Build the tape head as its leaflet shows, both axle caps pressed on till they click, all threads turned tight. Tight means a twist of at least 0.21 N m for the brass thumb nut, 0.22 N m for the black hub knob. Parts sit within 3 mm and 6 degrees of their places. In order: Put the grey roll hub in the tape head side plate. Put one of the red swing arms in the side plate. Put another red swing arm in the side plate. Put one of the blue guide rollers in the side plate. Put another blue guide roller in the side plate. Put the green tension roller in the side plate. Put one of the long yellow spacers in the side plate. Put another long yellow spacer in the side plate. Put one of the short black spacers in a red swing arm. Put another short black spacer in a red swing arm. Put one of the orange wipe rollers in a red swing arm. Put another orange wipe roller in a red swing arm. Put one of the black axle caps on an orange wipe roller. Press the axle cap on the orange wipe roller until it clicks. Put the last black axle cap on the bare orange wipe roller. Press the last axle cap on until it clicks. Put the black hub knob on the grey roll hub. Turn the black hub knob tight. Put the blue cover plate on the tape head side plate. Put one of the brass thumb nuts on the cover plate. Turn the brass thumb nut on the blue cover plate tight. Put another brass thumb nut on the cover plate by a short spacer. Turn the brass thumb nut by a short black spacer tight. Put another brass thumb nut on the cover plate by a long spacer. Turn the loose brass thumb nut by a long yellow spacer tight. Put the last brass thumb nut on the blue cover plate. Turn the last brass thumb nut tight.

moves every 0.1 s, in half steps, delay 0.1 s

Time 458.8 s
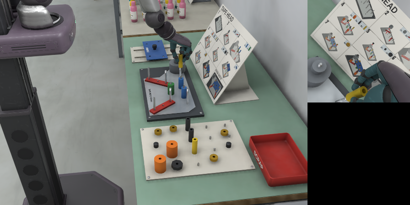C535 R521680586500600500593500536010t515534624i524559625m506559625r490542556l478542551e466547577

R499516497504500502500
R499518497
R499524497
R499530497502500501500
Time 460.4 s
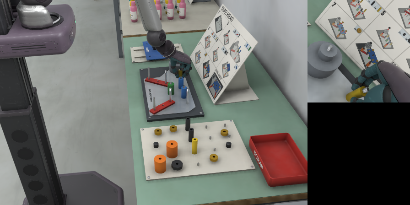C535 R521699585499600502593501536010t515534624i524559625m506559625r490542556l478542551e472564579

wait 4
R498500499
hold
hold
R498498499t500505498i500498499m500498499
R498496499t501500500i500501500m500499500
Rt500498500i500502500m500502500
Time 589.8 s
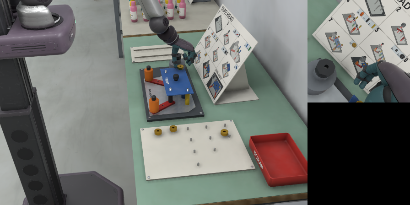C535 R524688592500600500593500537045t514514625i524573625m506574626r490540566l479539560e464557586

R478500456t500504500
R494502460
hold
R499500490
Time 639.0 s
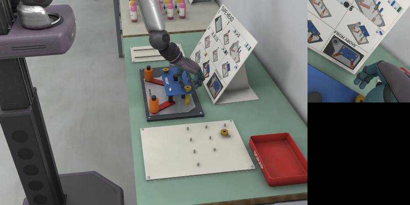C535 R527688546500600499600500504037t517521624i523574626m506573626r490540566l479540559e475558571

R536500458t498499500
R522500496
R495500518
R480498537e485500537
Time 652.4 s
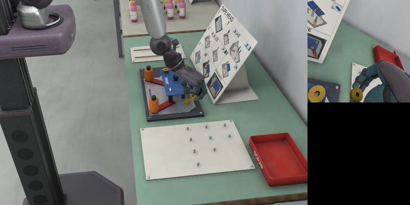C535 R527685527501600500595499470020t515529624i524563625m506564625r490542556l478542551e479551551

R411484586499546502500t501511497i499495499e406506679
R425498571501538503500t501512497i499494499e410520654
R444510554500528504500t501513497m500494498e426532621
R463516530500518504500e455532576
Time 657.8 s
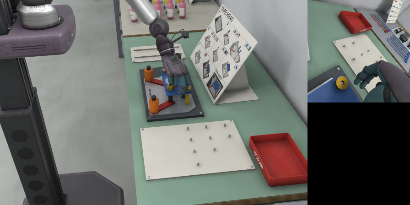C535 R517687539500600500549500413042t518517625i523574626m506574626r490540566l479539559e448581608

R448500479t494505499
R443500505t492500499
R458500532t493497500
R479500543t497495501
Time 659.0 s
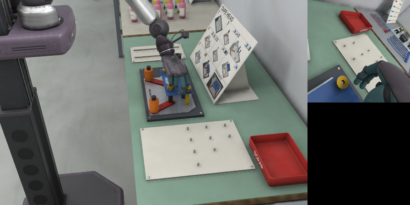C535 R517687539500600500549500413041t519517625i523574626m506574626r490540566l479539559e448582608

R448500479t495504499
R444500504t493501500
R457502529t492497501
R477502542t494493501
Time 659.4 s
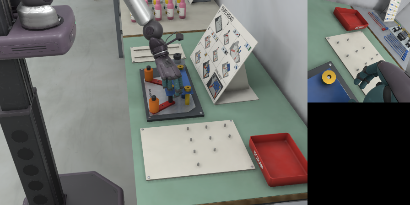C535 R510687536500600500549500413030t516529623i523574626m506574626r490540566l479539559e450576606

R508502545t497490501
R531502539t501490501
R547500518t504492501
R548500496t507497501
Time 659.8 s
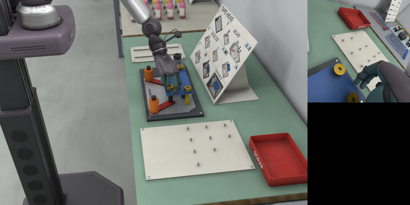C535 R511688543500600500549500413041t508517624i523574626m506574626r490540566l479539559e443580610

R536498467t507501501
R516498449t505503500
R489498449t502505500
R465498456t499507499
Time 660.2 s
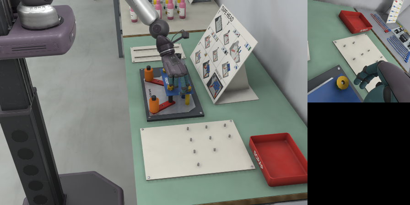C535 R517688539500600500549500413044t519515625i523574626m506574626r490540566l479539559e448581608

R447500480t495506499
R441502504t492502500
R454502530t491497501
R476502544t493492501e446524537
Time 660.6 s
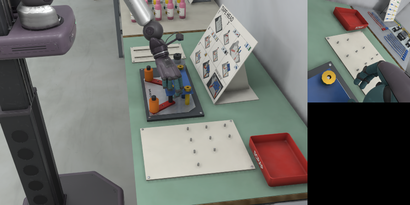C535 R510687536500600500549500413030t517529623i523574626m506574626r490540566l479539560e450576606

R507502547t496490501
R531502539t500490501
R547500518t503493501
R548500496t506497501
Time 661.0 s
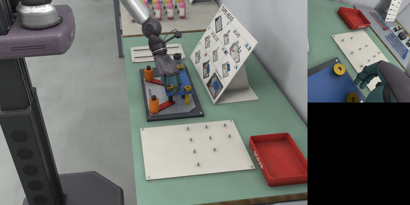C535 R511688543500600500549500413042t508517624i523574626m506574626r490540566l479539559e443581611

R535498469t506502500
R517498452t504505500
R489498449t502507500
R465498456t499509499
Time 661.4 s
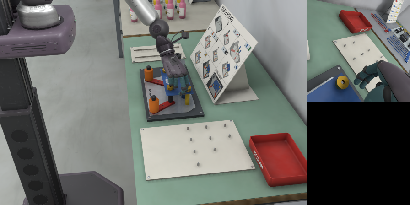C535 R517688539500600500549500413046t519513625i523574626m506574626r490540566l479539560e448582608

R448500479t495508499
R442502503t492504499
R456502531t491498500
R476502544t493494501
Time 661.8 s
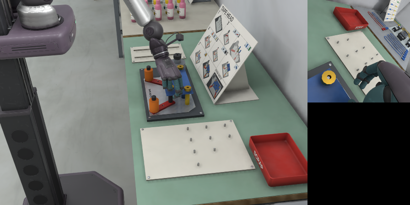C535 R510688535500600500548500413030t517528623i523574626m506574626r490540566l479539559e450577606

R507502547t495491502
R531502539t499490502
R546500520t503492501
R548500503t507496501
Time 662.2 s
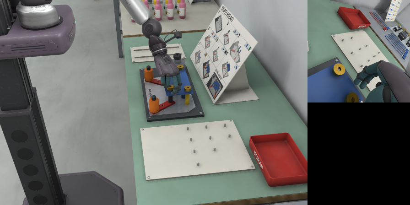C535 R511688543500600500549500413041t506517624i523574626m506574626r490540566l479539559e443580610

R526500507t509502500
R498500521t508506500
R466500525t504506500e458504523
R452500513t500504500e465494518
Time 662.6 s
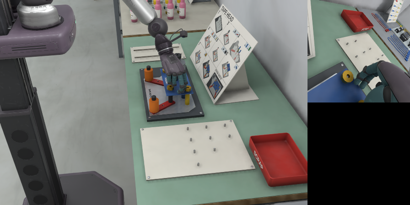C535 R515688545500600500549500413041t516517625i523574626m506574626r490540566l479539560e444584611

R460500499e478492511
hold
hold
hold
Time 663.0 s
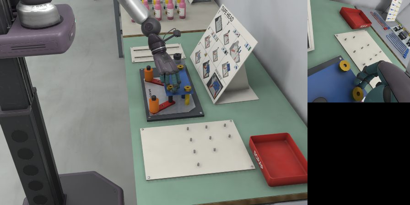C535 R509688546500600500549500413038t515520625i523574626m506574626r490540566l479539560e439583613

R512498491
R526496482
R538496475
R540496472
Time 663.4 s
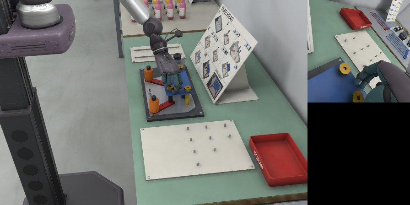C535 R512688544500600500549500413038t515520625i523574626m506574626r490540566l479539560e441583612

R531498460
R514498449
R487498448t498504499
R462498457t496505499
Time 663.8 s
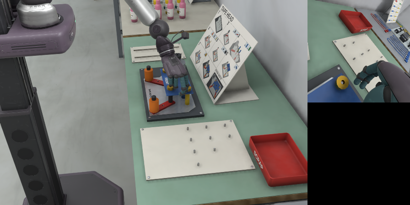C535 R517688539500600500549500413041t519517625i523574626m506574626r490540566l479539560e448582608

R446498482
R445500509t493500500
R461500534t494497500
R483500545t497496500
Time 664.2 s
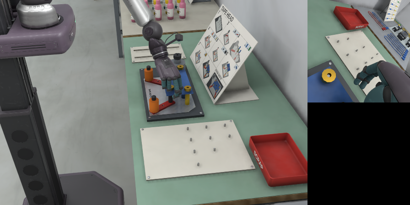C535 R509688536500600500549500413033t513526623i523574626m506574626r490540566l479539559e450577606

R511500542t500495501
R532500533t502496501
R547500514t504497501e498534504
R546500500t506501500e512526495
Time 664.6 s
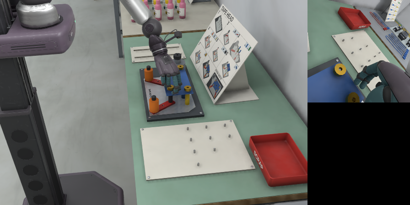C535 R511688543500600500549500413042t509517624i523574626m506574626r490540566l479539560e443581611

R524498506t507504500e496522503
R491498518t505506500e475512514
R450498509t502504500
R426498481t500502500
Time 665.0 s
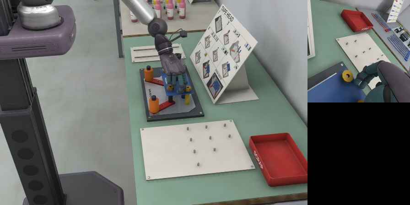C535 R514688545500600500549500413039t516519625i523574626m506574626r490540566l479539560e443585611

R447498451t499500500
R484500446
R509500475t499500500
R513500509
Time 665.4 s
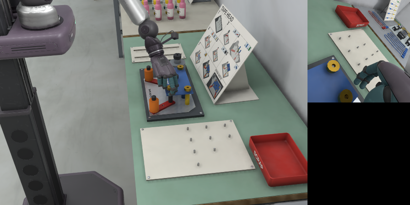C535 R507688539500600500549500413039t515520625i523574626m506574626r490540566l479539560e444578610

R520498531
R534498534
R548498517t504500500
R547500501t506502500
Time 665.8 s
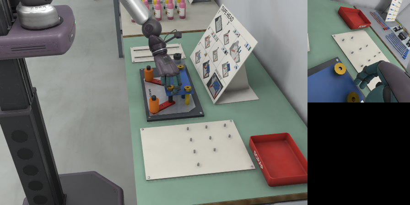C535 R511688543500600500549500413041t511517625i523574626m506574626r490540566l479539560e443581611

R524498506t506505500
R492498519t504506499
R451498510t500502500
R426498481t498500500
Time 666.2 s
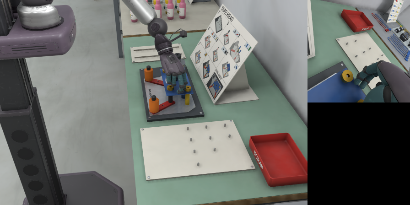C535 R514688545500600500549500413037t517521624i523574626m506574626r490540566l479539560e443584611

R447500451
R484500446
R510500473
R513500509
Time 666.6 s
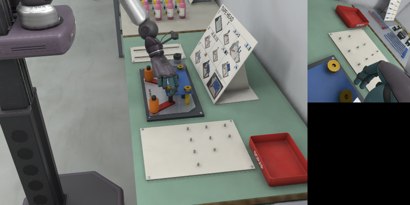C535 R507688539500600500549500413038t515521624i523574626m506574626r490540566l479539560e445578609

R521498532e467536523
R534498534
R548498517t505500500
R547500501
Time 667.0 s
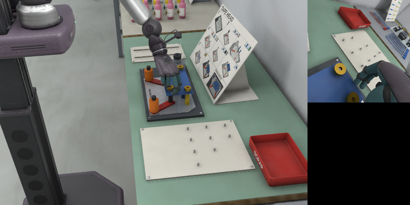C535 R511688543500600500549500413042t511517624i523574626m506574626r490540566l479539560e443582611

R524498506t506505500
R491498520t503506500
R449498511t500502500
R426498481t498500500
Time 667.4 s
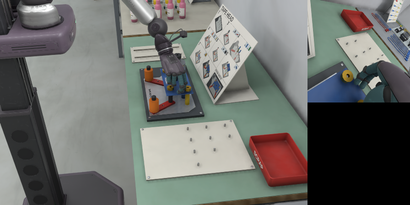C535 R514688545500600500549500413037t517521625i523574626m506574626r490540566l479539560e443585611

R447500451
R484500446
R510500473
R513498509
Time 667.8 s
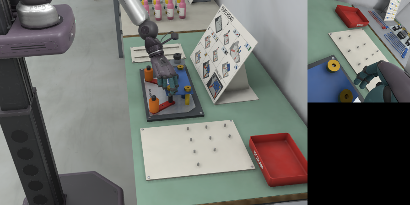C535 R507689539500600500549500413038t515521624i523574626m506574626r490540566l479539560e444578610

R521498532
R534498534
R548498517t504500500e498538508
R547500501t506502500
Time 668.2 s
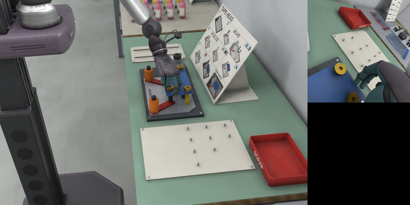C535 R511689543500600500549500413041t511517625i523574626m506574626r490540566l479539560e443581611

R524498506t506505500
R495498522t504507500
R463498523t500503500
R449498511500496500500t498500500
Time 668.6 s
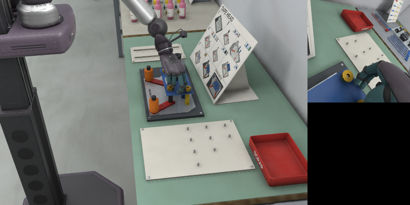C535 R515688545500600500549500413037t517521625i523574626m506574626r490540566l479539560e443585611

R457502495502476501500
R476502489502452501500
R490500490500432500500e645336362
R498496495498420499500
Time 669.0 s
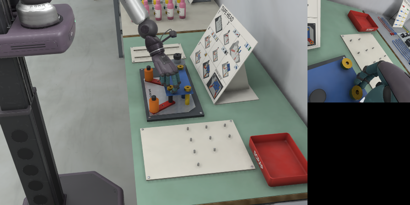C535 R508689545499600500562501422038t515521625i523573626m506573626r490540566l479539560e445575609

R502494501501406498500
R503494506503398499500
R501496507504420497500
R499498506504454497500
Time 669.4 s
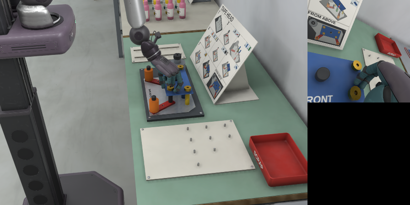C535 R508689545499600498594500465038t515521625i523573626m506573626r490540566l479539560e468554579

hold
R498500499502496501500
hold
hold
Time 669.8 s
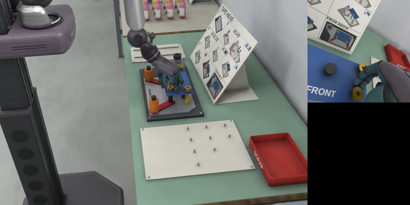C535 R508689546500600500597500477038t515521625i523573626m506573626r490540566l479539560e473552571

hold
R497500496500460500500
R497500496500422500500
R496498495500416500500
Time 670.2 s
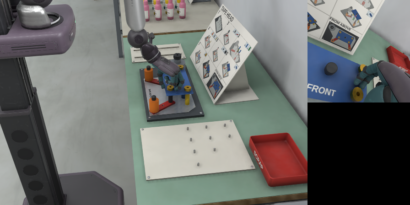C535 R508689546500600499599500487038t515521625i523573626m506573626r490540566l479539560e473552569

R496498498503446499500
R496498500
hold
hold
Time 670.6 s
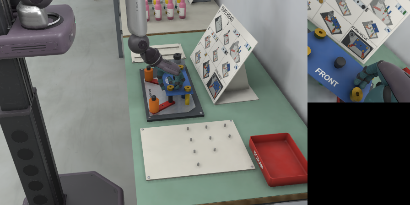C535 R508688546500600500598500518038t515521625i523573626m506573626r490540566l479539560e478551556

hold
Rt500509500i500491500m501491500
Rt500512500i500487500m501487500
Rt500512500i500487500m500487500
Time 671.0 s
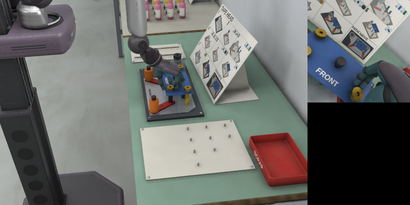C535 R508689546500600500598500518029t515525625i523569626m506569626r490540566l479539560e478552555

Rt500503499i500499499m500498498
Rt501513495i499496497m499494495r500501498l500500498
Rt503524489i498491495m499489493r500500497l501500497
R498498499500512500500t503528488i498487495m499485493r500500497
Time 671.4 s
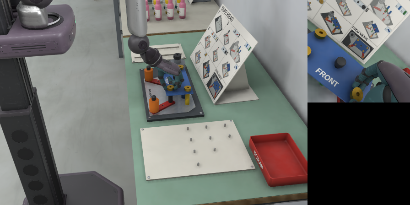C535 R508689546500600500598500518020t515531624i524564625m506567625r490540565l478539559e478552555

R499498497500548500500r500500497l501501497e480502562
R499496497500586500500t502528489i498485495m500482493r500500497
R499496497498608499500t502528488r500500497l500500498
R497496496498612499500r500500497l500500498
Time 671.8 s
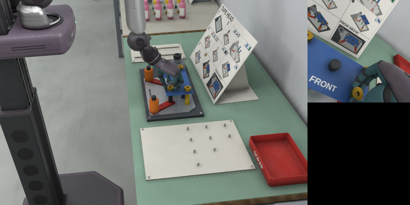C535 R508689546500600500599500488018t516532623i524563624m507566625r490540561l479540555e476552563

R496498495498604499500l500500498
R494498494500592500500t501529488r500501497l500501498
R493500496500582500500e351626692
R496498498502578501500e329676683
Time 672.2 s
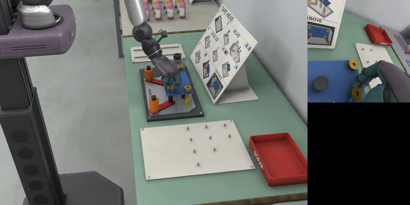C535 R509689545500600500576500435018t518532624i524563625m507565625r490541558l478540553e463557589

R497496501500584500500t499529487m498485493r500501499l500501499e334706644
R497496501498592499500
R494496499496580498500
R493496496496550500500t502527488m499481492r500501499
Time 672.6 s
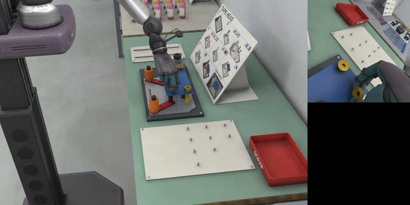C535 R509689546500600501536501407018t514533623i524563625m506567625r490542557l478542552e438586613

hold
R492496493
Rt506527489r499501499
hold
R492496493501510503500
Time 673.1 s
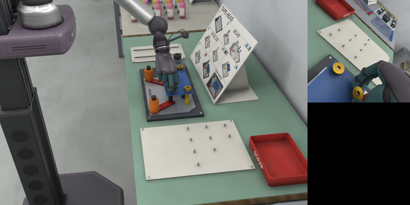C535 R509689546501600500522500403017t512533623i525563625m507568626r490543556l478542551e434594615

R492498493501540503500t507527489i496485495
R492498493501566503500
R492496493499560502500
hold
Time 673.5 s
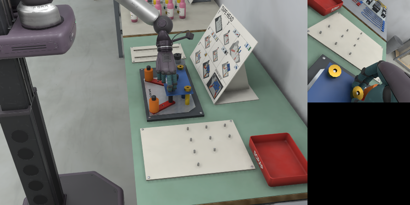C535 R509689546501600500500500400017t512533623i525564625m507568626r489543556l478542551e436596614

Rt509527488i496484494
hold
hold
R489498494502538501500
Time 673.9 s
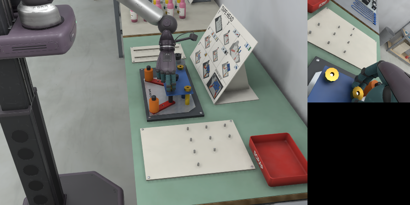C535 R510689546501600500491500400017t512533623i525563625m507567626r489543556l478542551e439598613

R489498494502566501500e546512475
R489498494501566503500t510527488
hold
Rt513527488
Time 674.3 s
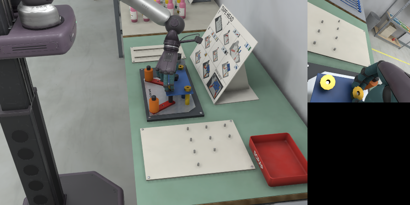C535 R510689546501600500464500407017t511533623i525563625m507567626r489543556l478542551e444599610

hold
hold
R488498498501540503500t514528488i495484494
R488498498501568503500
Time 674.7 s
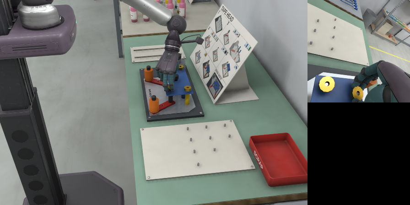C535 R510689546501600500462500408017t511533623i526563625m507567626r489543556l478542551e445600609

R488498496501568503500t507528488i496486495m498482493
R496496495500540500500t505529487i497483494m499487495
Rt504529487i497481493m500492497
hold
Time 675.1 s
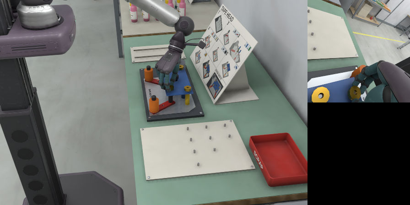C535 R508689546500600500435500424015t511533623i525566626m506561624r489543556l478542551e452599604

hold
Rt506520492i496486495m500494497
Rt503507498i499495499m500498499
Rt501499500i500501500m500501500
Rt501497500i500504500m500503500
Rt501496500i500506500m500505500
